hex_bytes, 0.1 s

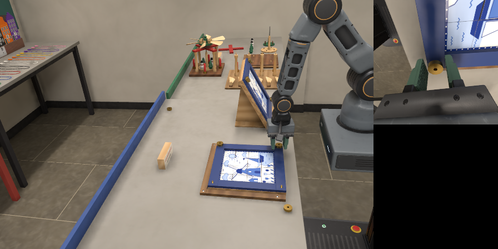R 298 729 1057, -1 100 0, -100 -1 9, 35. Base. Camera 775, -4 50 87, 100 9 0

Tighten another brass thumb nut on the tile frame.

7FE7F98017F7801523A00800800800
